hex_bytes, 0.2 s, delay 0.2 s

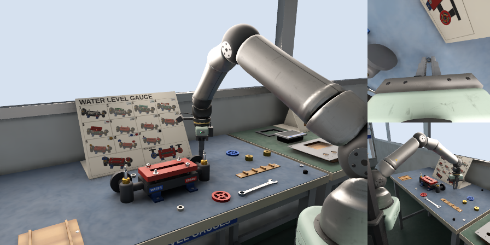R 69 378 1001, 0 100 0, 3 0 100, 12. Camera 1262, 0 24 97, 100 0 0

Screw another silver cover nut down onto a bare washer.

8EC6FB7118027E93DCFF1
